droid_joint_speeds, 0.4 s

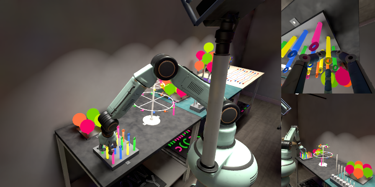R joints -54 46 93 -43 41 52, 395 403 884, 34 -16 -92, 79 59 19, 41, tips 0 -14 147, 13 8 147, -49 28 147. Torso joints 305. Base. Camera -279 831 1579, 64 -64 -42, -69 -72 4

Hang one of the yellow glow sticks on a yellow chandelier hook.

[-0.01, -0.18, 0.03, 0.11, 0.12, -0.14, 0.82, 0.000, 0.005, 0.000, -0.004, -0.008, -0.004, 0.000, 0.000, 0.000, 0.000, 0.000, 0.000, 0.000]
